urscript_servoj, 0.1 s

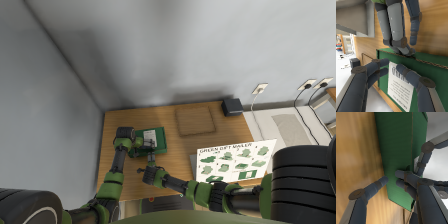R joints -63 -4 72 -14 -62 67, 363 68 47, 81 3 -59, 59 2 81, 14, tips 0 -16 145, 12 15 146, -12 15 147. L joints -9 -5 87 4 -81 -83, 412 66 103, -2 -69 -72, 1 72 -70, 15, tips 0 18 146, 12 -14 146, -12 -14 146. Torso joints 833. Base. Camera 99 -6 1023, 51 -5 -86, -10 -99 0
servoj([-1.1026, -0.0654, 1.2525, -0.2414, -1.0757, 1.1655]) # right
rq_move(226) # right
set_thumb([0.000, -0.016, 0.145]) # right
set_index([0.012, 0.015, 0.146]) # right
set_middle([-0.012, 0.015, 0.147]) # right
servoj([-0.1508, -0.0918, 1.5219, 0.0701, -1.4213, -1.4511]) # left
rq_move(225) # left
set_thumb([0.000, 0.018, 0.146]) # left
set_index([0.012, -0.014, 0.146]) # left
set_middle([-0.012, -0.014, 0.146]) # left
set_torso([0.833])
set_base([0.000, 0.000, 0.0000])

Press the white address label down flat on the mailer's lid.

servoj([-1.1013, -0.0643, 1.2505, -0.2407, -1.0750, 1.1646]) # right
rq_move(225) # right
servoj([-0.1489, -0.0854, 1.5099, 0.0709, -1.4159, -1.4535]) # left
set_thumb([0.000, 0.017, 0.146]) # left
set_index([0.012, -0.015, 0.146]) # left
set_middle([-0.012, -0.015, 0.146]) # left
set_base([0.000, 0.000, 0.0002])
